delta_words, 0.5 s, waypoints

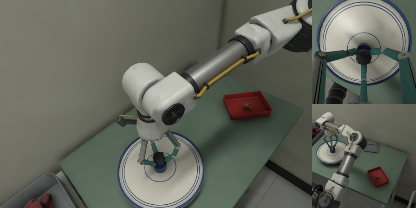R -54 559 318, -1 100 -1, 62 1 78, 32, tips 0 -22 199, 19 11 199, -20 11 199. Base. Camera 667, -8 71 70, 99 11 0

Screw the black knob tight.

R up 1 ccw 5 open 4t500497500i502501500m498501500 B500500500
